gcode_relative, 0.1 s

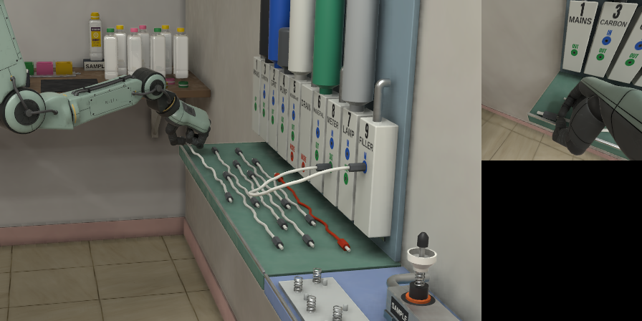R 616 302 20, 2 48 -88, 100 -4 0, 0, tips 22 39 128, 26 58 130, 8 54 76, -13 52 68. Camera 163 -1747 552, 27 93 -26, 96 -28 2

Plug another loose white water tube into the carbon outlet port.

G91 G1 X0.7 Y-0.8 Z4.4 A0.4 B0.3 C-2.0 S0.0
